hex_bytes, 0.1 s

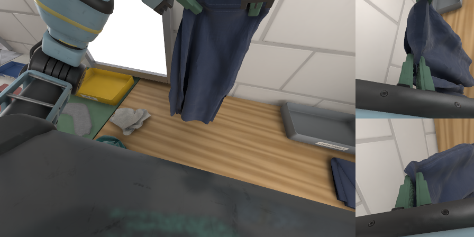R 168 69 345, 38 70 61, -21 71 -68, 7. L 45 75 382, 77 54 33, -21 71 -67, 7. Base. Head 15 55. Camera 1369, 0 82 57, 100 0 0

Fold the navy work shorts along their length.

800800800800800800F28800800800800800800F54800800800800800
